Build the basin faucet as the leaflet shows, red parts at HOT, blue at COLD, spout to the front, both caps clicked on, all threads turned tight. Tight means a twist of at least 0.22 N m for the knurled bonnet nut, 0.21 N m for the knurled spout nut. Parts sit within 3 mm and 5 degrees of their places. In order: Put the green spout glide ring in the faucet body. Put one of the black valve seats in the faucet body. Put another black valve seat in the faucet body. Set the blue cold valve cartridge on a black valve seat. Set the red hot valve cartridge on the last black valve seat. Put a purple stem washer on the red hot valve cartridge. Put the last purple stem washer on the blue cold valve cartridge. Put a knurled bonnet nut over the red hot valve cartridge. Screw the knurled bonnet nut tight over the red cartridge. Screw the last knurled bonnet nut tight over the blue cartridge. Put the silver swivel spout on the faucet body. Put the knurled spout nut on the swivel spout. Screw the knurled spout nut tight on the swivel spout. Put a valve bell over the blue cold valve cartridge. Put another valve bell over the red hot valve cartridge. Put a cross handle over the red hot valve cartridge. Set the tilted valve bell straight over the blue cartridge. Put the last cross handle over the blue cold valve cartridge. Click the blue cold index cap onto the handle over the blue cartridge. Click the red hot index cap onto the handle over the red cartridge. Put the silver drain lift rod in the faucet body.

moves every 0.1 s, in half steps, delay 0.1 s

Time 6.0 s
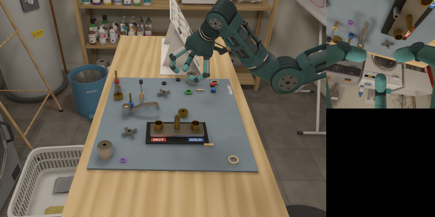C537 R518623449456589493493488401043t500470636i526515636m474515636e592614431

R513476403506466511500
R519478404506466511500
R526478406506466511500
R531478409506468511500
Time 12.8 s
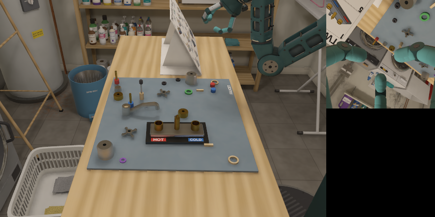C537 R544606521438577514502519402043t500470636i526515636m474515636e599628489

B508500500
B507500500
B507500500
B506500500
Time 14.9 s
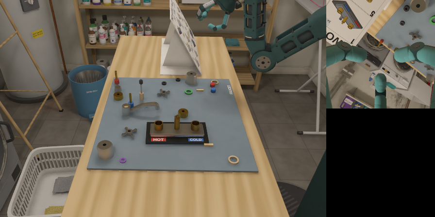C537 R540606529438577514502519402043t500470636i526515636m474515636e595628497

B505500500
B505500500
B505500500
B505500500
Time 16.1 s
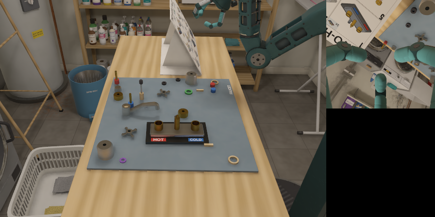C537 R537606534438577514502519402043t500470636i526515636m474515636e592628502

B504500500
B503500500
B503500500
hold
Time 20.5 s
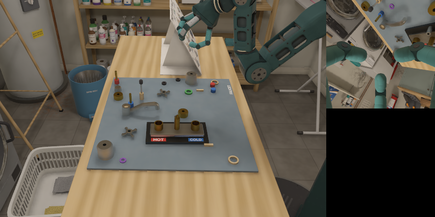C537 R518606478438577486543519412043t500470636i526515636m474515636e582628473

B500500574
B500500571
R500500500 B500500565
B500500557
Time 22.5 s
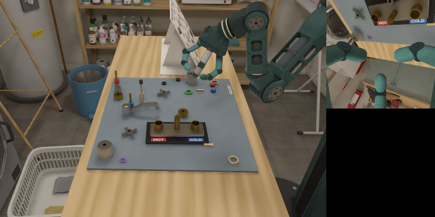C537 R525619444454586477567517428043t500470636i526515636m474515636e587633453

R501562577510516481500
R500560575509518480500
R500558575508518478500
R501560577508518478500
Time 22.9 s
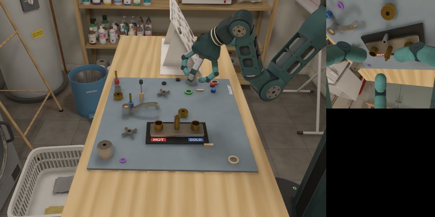C537 R526633461465593487560512421043t500470636i526515636m474515636e591637461

R501562577507518481500
R501562577507518481500
R503560578506518479500
R501560580505518481500
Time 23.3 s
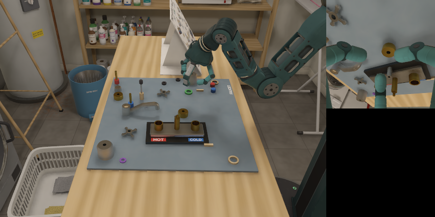C537 R527647479479598496550507414043t500470636i526515636m474515636e593639469

R500562578503516482500
R500562575502516480500
R501560570503516482500
R500552550503512487500
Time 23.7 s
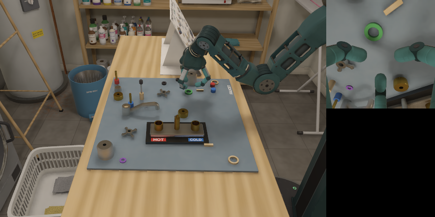C537 R527661496494600499539501408043t500470636i526515636m474515636e593639475

R502542527501506492500
R500522510
R500506503
hold
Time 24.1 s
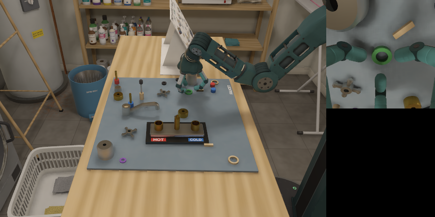C537 R527668502500600500535500406043t500470636i526515636m474515636e593639478

hold
R505504496
R509508495503500500500
R507508496
R502508499500500500500
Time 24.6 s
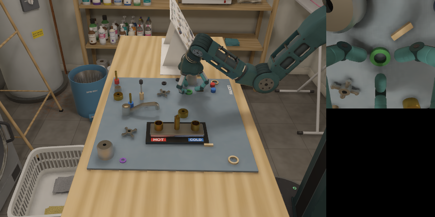C537 R528669501500600501535501406043t500470636i526515636m474515636e594640478

R498516501
R498522501t500504500i498499500m502499500
R500516500t500506500i493496500m507496500
Ri491495500m509495500
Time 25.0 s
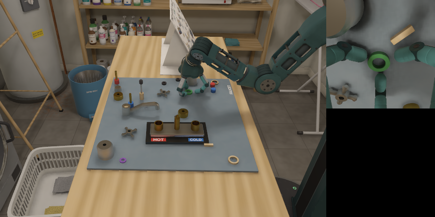C537 R529672501500600501535501406043t500471636i526515636m474515636e595641478

Rt500504500i496498500m504498500
Ri496498500m504498500
Rt500498500i499500500m501500500
Rt500500499i497498498m503498498
Ri496498497m504497497
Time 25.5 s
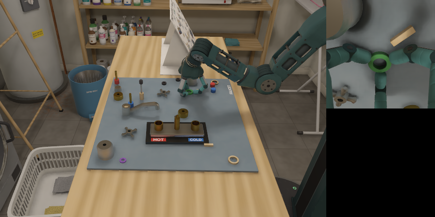C537 R529673501500600501535501406029t500476636i519511636m481511636e595641477

Rt500503499i495497498m505497498
R499496498
R497480490500498500500
R495462475500492500500
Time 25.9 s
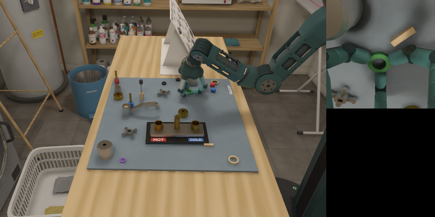C537 R529673501500600501535501406027t500476636i518510636m482510636e595641477

R489454449500482500500
R484456425500476500500
R481462412500472500500
R480464407499470498500
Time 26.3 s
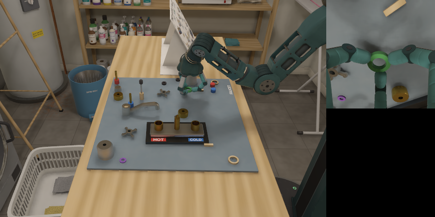C537 R526664491500600501546501411027t500476636i518510636m482510636e592639474

R479464409499470498500
R480466410500470500500
R480466410500472500500
R480464410497472500500
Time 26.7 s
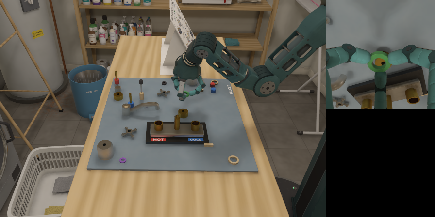C537 R522656470500600501565501424027t500476636i518510636m482510636e587636465

R481464409497472500500
R481466409500474500500
R480472410500474500500
R481480417498476501500
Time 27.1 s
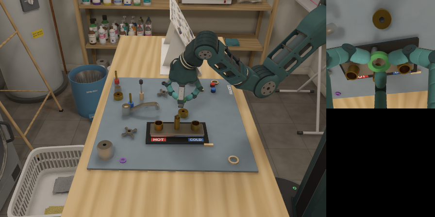C537 R517648450500600501580501439027t500476636i518510636m482510636e582630455

R487502441498484501500
R493522467497490500500
R497522487
R500508500500500500500
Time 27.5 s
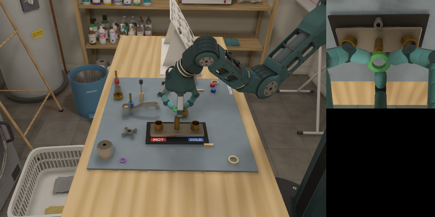C537 R514648436500600500587500451027t500476636i518510636m482510636e581626449

hold
hold
R500516500
R497534500
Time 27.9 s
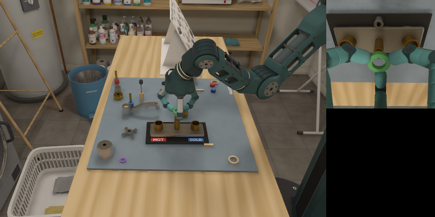C537 R514649436500600500587500451027t500476636i518510636m482510636e581627449

R497534500
R500526500
R501528502
R500534500
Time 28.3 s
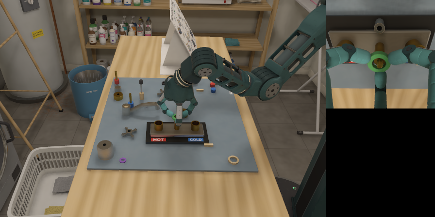C537 R514656436500600500587500451027t500476636i518510636m482510636e583629450

R500538500
R500536500
R500524500
R500510500t500502499i497498498m503498498
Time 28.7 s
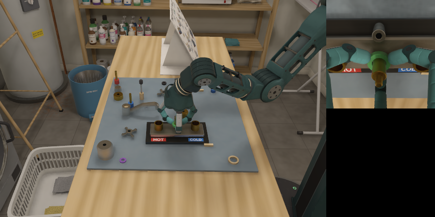C537 R514664436500600500587500451027t500476636i518510636m482510636e586631451

R500504500t500501500i499499500m501499500
Rt500499500i501500500m499500500
Rt500498500i501501500m499501500
Rt500498500i502501500m498501500
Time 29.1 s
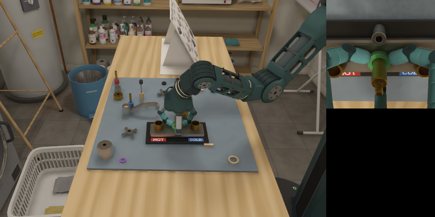C537 R514665436500600500587500451028t500475636i518511637m482511636e586631451

Rt500497500i502501500m498501500
Ri503502500m497502500
Rt500499500i504502500m496502500
hold
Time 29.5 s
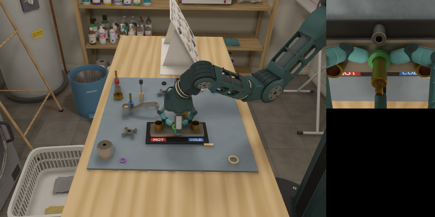C537 R514665436500600500587500451034t500472636i521512636m479512636e586632451

R500494500
R500474500
R500450500
R500436500
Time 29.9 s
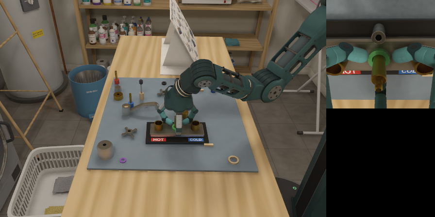C537 R514663436500600500587500451038t500472636i524514637m476514636e585631451

R499434506500502500500
R497442528500506500500
R492458556500512500500t500504500i497499500m502499500
R487486581500518500500i497498499m503498499
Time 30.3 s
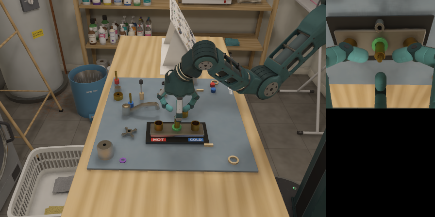C537 R514650439500600500586501449038t500472636i524514637m476514637e581627450

R485510601500522500500t500503500i498499500m502499500
R484522609500524500500t500501499i498499499m502499499
R484526609500526500500t500503499i496498498m504498498
R486526608502524499500t500499500i499499500m501499500
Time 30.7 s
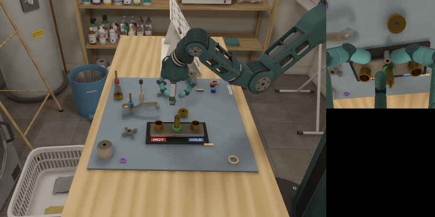C537 R511650459499600500577500436032t500476636i521512636m479512636e579628460

R484526607502524499500t500499501i501501501m499500501
R484526607500524500500
R484526607501522502500
R484524607501522502500
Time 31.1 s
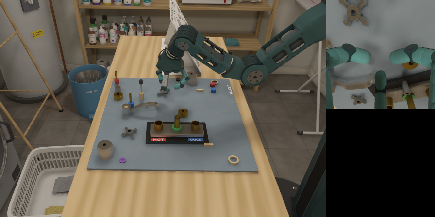C537 R507656483501600500564499423031t500476636i521512636m479512636e577628471

R484524607501522502500
R484526607501522502500
R487528600500520500500
R489530574500514500500
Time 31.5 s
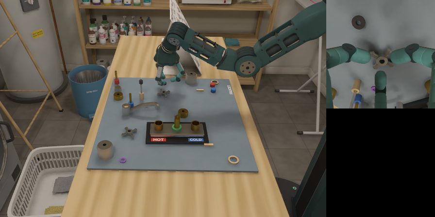C537 R504661507500600500550500413032t500476637i521512636m479512636e575624482

R493532545501508502500
R497520518
hold
hold
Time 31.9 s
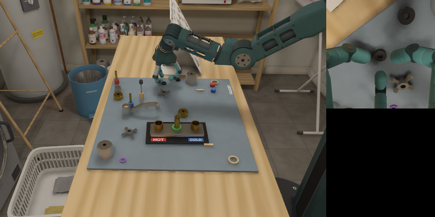C537 R502667518500600500543500410032t500476637i521512636m479512636e573622488

R502500499
R500502500
R500508500
R500512497
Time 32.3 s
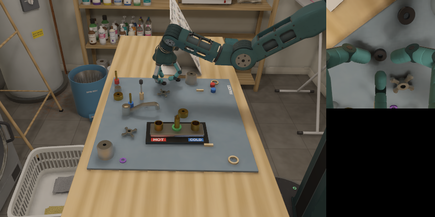C537 R502667518500600500543500410032t500476637i521512636m479512636e573622488

R500518497502500499500
R500520500t500503500i498499500m502499500
R500512500t500509500i493496500m507496500
Rt500501499i499499499m501499499
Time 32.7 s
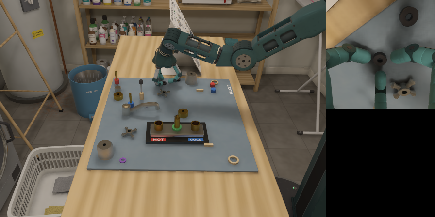C537 R502671518500600501543500410032t500476637i521512636m479512636e574622487

Rt500502499i496498498m504498498
Rt500502500i497498500m503498500
Rt500503501
Rt500504500i497498501m503498501
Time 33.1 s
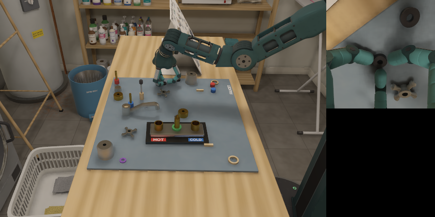C537 R502671518500600501543501410022t500480636i516510635m484509635e574622487

Rt500504500i497498500m503498500
Rt500501499i498499499m502499499
R499496498t500499500i499500500m501500500
R500480487500498500500t500501499i497498498m503498498
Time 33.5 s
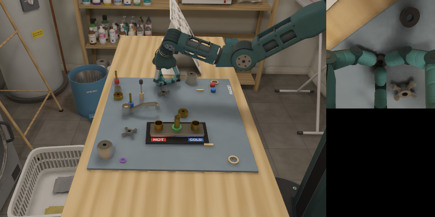C537 R502671518500600501543501410015t500484637i514508637m486508637e574622487

R500462472500492500500t500503498i496497497m504497497
R498462442500484500500
R497468414500476500500
R495472400499472498500
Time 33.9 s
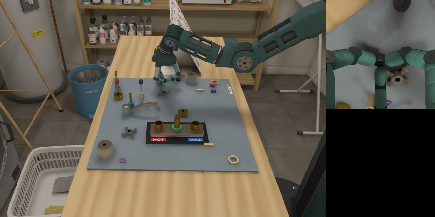C537 R502665511500600501549501413015t500483636i513508636m487508636e574623484

R494474399499472498500
R495476400500472500500
R495476400500472500500
R495476400499472498500
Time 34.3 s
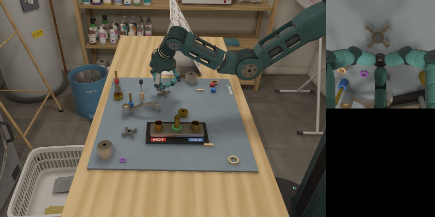C537 R501659489500600501566501425015t500483636i513508636m487508636e575625474

R495476400497472500500
R495476400498472501500
R495476400500472500500
R494476399499472498500
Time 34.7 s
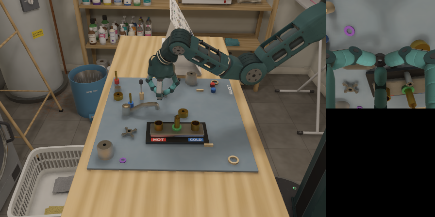C537 R500654467500600501581501441015t500483636i513508636m487508636e574624464

R494480399499474498500
R496492402500474500500
R497508412498476501500
R498528442498484501500
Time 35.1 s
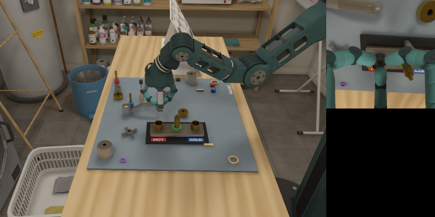C537 R499650444500600501591500459015t500483636i513508636m487508636e573619454

R498538473498492501500
R499528493
hold
R500500503500500500500
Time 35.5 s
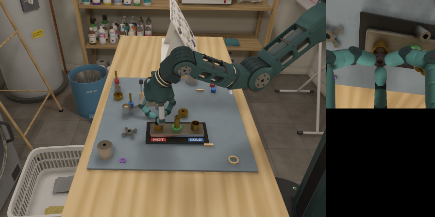C537 R498656436500600500594500467015t500483636i513508636m487508636e574620451

hold
R500502500
R501508502
R503514500
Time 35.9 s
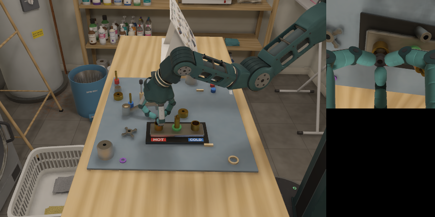C537 R498657436500600500594500467015t500483636i513508636m487508636e574620451

R500512500
R500508500
R500506500
R500506500t500503499i497498498m503498498
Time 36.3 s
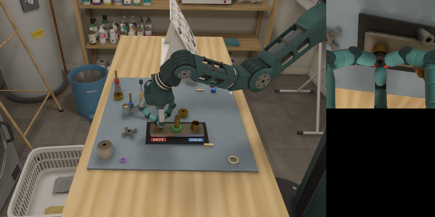C537 R498659436500600500594500467015t500483636i513508636m487508636e575621451

Rt500501499i499499499m501499499
Rt500499500i501500500m499500500
Rt500498500i501501500m499501500
Rt500497500i502501500m498501500
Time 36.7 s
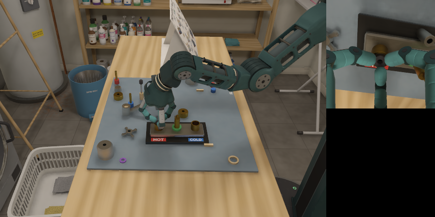C537 R498660436500600500594500467015t500483636i514508636m486508636e575621451

Rt500495500i505503500m495503500
hold
R500500500500502500500t500498500
hold
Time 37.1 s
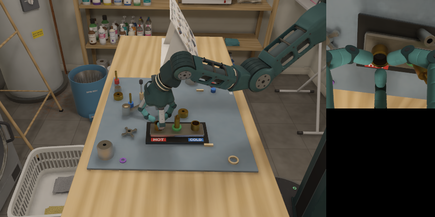C537 R498660436500600500594500467024t500479636i517510636m483510636e575621451

hold
hold
R502476509500506500500
R505458522500514500500t500498500i502501500m498501500
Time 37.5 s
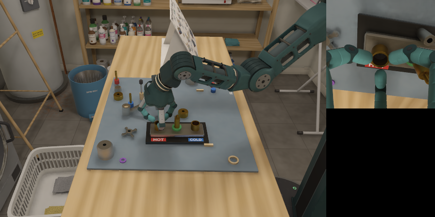C537 R499660436500600500594500465027t500478636i519511636m481511636e575621451

R510466544500524500500t500497500
R514484564500534500500i502501500m498501500
R516498572500538500500t500499500
R514506574500538500500
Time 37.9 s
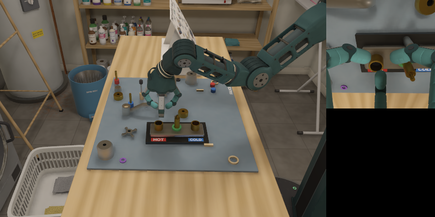C537 R501653447499600500585501447031t500476636i521512636m479512636e574621454

R516510572500538497500
R516510570500540497500
R515510571500540500500
R515510571501538502500
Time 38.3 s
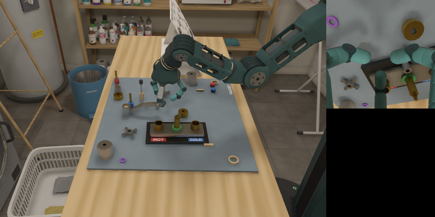C537 R504655463500600500565500424032t500476636i521512636m479512636e575624460

R515510571502538499500
R515508568502538499500
R515508568500538500500
R515510568500538500500
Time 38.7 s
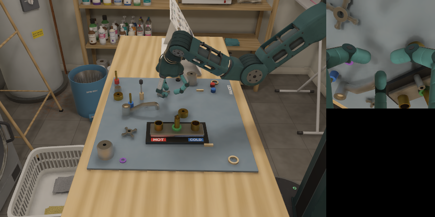C537 R508657478500600500540500408032t500476636i521512636m479512636e575625467

R513510569502538499500
R513510569502538499500
R513508569500538500500
R515508568500538500500
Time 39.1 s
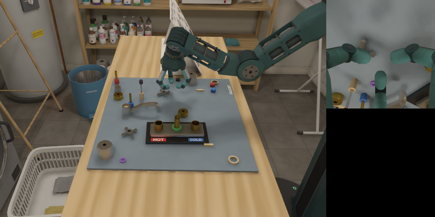C537 R511660494500600500512500401032t500476636i521512636m479512636e575625474

R515508568500538500500
R515510568500538500500
R515510568502538499500
R515510568502538499500
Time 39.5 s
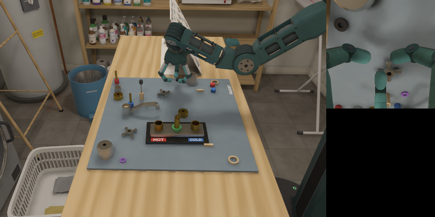C537 R514662509500600500482500402032t500476636i521512636m479512636e574623481

R514510567500538500500
R514514564500536500500
R511520548500526500500
R506524529501518502500
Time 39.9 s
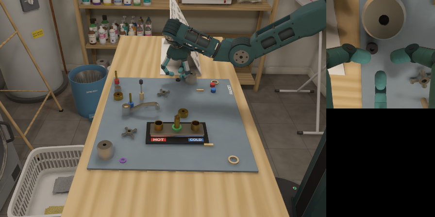C537 R517665523500600500456500410032t500476636i521512636m479512636e572620490

R502516512
hold
R500500500
hold
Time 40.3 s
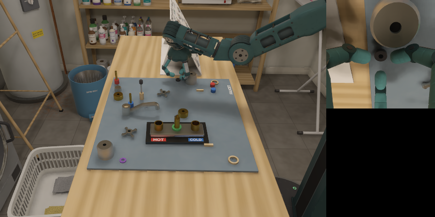C537 R518667526500600500451500413032t500476636i521512636m479512636e572619492

R500500500
R500506500499500498500
R499514498
R499516498
R499516498t500503500i498499500m502499500
